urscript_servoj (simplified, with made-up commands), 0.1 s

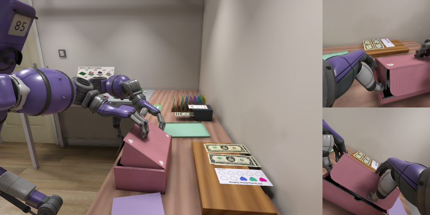R joints 148 26 -104 106 49 -75 92, 630 -20 916, 33 -1 -94, 94 -3 33, 66, tips 15 6 125, 21 87 125, 4 88 125, -13 85 122. L joints 126 48 -85 91 81 -49 61, 662 117 872, 0 -56 -83, -100 -5 4, 56, tips 16 -11 125, 21 -83 126, 4 -82 125, -13 -83 122. Torso joints 242. Base. Camera 773 -531 1170, -10 95 -29, 100 10 0
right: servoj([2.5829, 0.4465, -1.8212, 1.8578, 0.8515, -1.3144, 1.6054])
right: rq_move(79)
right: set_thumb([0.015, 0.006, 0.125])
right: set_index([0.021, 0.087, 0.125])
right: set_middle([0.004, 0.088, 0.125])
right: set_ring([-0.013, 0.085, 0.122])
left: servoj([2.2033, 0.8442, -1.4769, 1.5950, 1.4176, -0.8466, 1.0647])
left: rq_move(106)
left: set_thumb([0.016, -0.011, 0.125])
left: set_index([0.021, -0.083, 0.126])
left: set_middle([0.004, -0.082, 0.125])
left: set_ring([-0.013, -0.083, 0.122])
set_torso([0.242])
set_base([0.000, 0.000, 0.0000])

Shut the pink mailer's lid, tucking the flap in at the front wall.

right: servoj([2.5577, 0.4451, -1.8893, 1.9388, 0.6155, -1.3542, 1.7554])
right: rq_move(102)
right: set_thumb([0.015, 0.013, 0.125])
right: set_index([0.021, 0.083, 0.125])
right: set_middle([0.004, 0.086, 0.125])
right: set_ring([-0.013, 0.082, 0.122])
left: servoj([2.1979, 0.8386, -1.4814, 1.5913, 1.4175, -0.8462, 1.0632])
left: rq_move(108)
left: set_thumb([0.013, -0.012, 0.125])
left: set_index([0.021, -0.082, 0.126])
set_base([0.000, 0.000, 0.0001])
